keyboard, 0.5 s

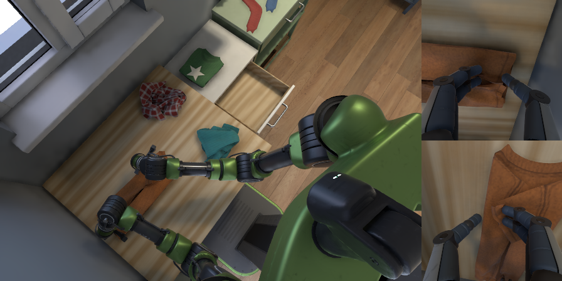R -248 1122 209, -9 99 6, 90 10 -43, 35, tips 0 -27 146, 12 26 146, -12 26 147. L -344 1122 -30, 0 100 0, -64 0 -77, 35, tips 0 27 146, 12 -25 147, -12 -25 147. Base. Camera 1918, 3 96 28, 100 -3 0

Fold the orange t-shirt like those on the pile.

R> d1 r30 w2 x1 L> a1 r16
